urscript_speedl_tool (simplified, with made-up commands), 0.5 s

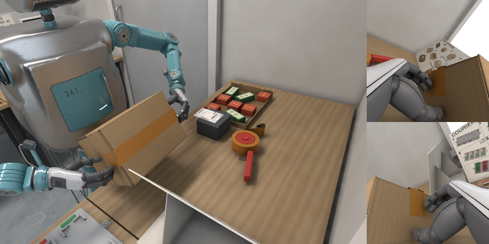R -263 465 472, 59 28 76, 77 7 -63, 47, tips 14 17 124, 21 79 126, 4 78 125. L -84 463 711, -57 27 -77, -81 -7 58, 47, tips 13 -15 124, 21 -77 125, 5 -77 126. Base. Camera 645, -4 57 82, 100 6 0

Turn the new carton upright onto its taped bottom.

right: speedl(in_tool([-0.010, -0.001, 0.002, 0.14, 0.08, 0.50]), a=5)
right: rq_move(132)
right: set_thumb([0.002, 0.000, 0.001])
right: set_index([0.000, -0.002, 0.001])
right: set_middle([0.000, 0.000, 0.000])
left: speedl(in_tool([-0.011, 0.000, 0.004, -0.13, 0.07, -0.50]), a=5)
left: rq_move(132)
left: set_thumb([0.003, -0.001, -0.001])
left: set_index([0.001, -0.002, -0.001])
left: set_middle([0.000, 0.000, 0.000])
set_base([0.000, 0.000, 0.000])
